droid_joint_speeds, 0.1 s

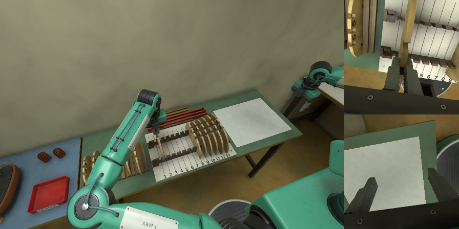R joints 132 71 -124 113 -76 91 -52, 493 -411 980, 0 0 -100, -100 1 0, 82. L joints 113 61 -99 102 103 -98 41, 557 360 1018, 0 1 -100, -1 -100 -1, 8. Torso joints 529. Base. Camera 106 392 1646, 63 -17 -76, -31 -95 -5

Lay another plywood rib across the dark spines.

[-0.02, 0.01, -0.01, 0.01, -0.02, -0.03, 0.00, 0.25, -0.12, -0.38, 0.02, 0.17, 0.02, 0.21, 0.52, 0.94, 0.018, 0.000, 0.000, 0.00]
